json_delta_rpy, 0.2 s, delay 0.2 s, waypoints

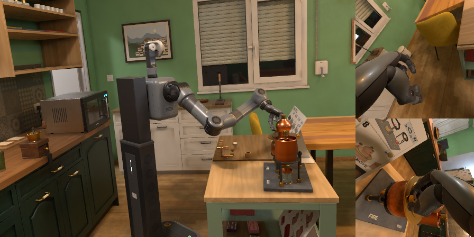R 383 -646 1007, -48 -23 -85, 43 -90 0, 18, tips 17 30 123, 25 64 125, 6 65 125, -13 41 57. L 522 351 1056, 0 0 -100, -100 9 0, 17, tips 17 -23 108, 26 -69 109, 6 -44 75, -13 -40 67. Base. Camera -1166 -1653 1464, 63 75 -20, 75 -65 -8

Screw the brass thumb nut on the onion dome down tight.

{"right": {"position": {"x": -1.2, "y": -1.2, "z": -1.3}, "rotation": {"roll": 0.3, "pitch": 0.3, "yaw": 1.2}, "grip": 0.17, "thumb": {"thumb_x": 0.3, "thumb_y": -0.2, "thumb_z": -0.2}, "index": {"index_x": 0.0, "index_y": 0.4, "index_z": -0.2}, "middle": {"middle_x": 0.0, "middle_y": 0.0, "middle_z": 0.2}, "ring": {"ring_x": 0.1, "ring_y": 0.1, "ring_z": -0.3}}, "left": {"position": {"x": -0.5, "y": -0.1, "z": -0.1}, "rotation": {"roll": 0.0, "pitch": 0.0, "yaw": -0.1}, "grip": 0.18, "thumb": {"thumb_x": 0.1, "thumb_y": 0.7, "thumb_z": 0.0}, "index": {"index_x": 0.0, "index_y": 0.4, "index_z": -0.1}, "middle": {"middle_x": 0.0, "middle_y": 0.1, "middle_z": -0.8}, "ring": {"ring_x": -0.2, "ring_y": 0.1, "ring_z": -0.5}}}
